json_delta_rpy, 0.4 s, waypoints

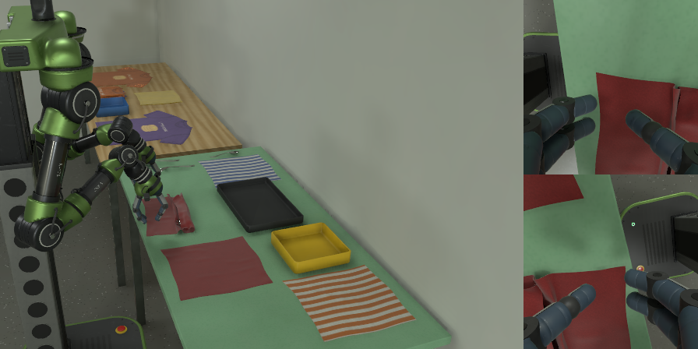R 271 -128 75, 1 0 -100, -99 12 -1, 26, tips 0 -22 146, 12 21 147, -12 21 146. L 288 130 75, 2 0 -100, 100 -7 2, 26, tips 0 22 146, 12 -21 147, -12 -21 147. Base. Camera 88 -1786 1014, 29 86 -43, 95 -31 3

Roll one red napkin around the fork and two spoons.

{"right": {"position": {"x": 12.9, "y": -1.2, "z": -4.2}, "rotation": {"roll": 0.1, "pitch": 0.7, "yaw": -0.5}, "grip": 0.20, "thumb": {"thumb_x": 0.0, "thumb_y": 0.2, "thumb_z": -0.1}, "index": {"index_x": 0.0, "index_y": -0.5, "index_z": -0.1}, "middle": {"middle_x": 0.0, "middle_y": 0.1, "middle_z": -0.1}}, "left": {"position": {"x": 13.2, "y": -1.2, "z": -3.7}, "rotation": {"roll": 0.2, "pitch": 0.8, "yaw": -0.2}, "thumb": {"thumb_x": 0.0, "thumb_y": -1.4, "thumb_z": -0.1}, "index": {"index_x": 0.0, "index_y": 0.7, "index_z": -0.1}, "middle": {"middle_x": 0.0, "middle_y": -0.1, "middle_z": -0.1}}, "base": {"forward": 4.1, "left": -0.5, "turn_left": 0.0}}
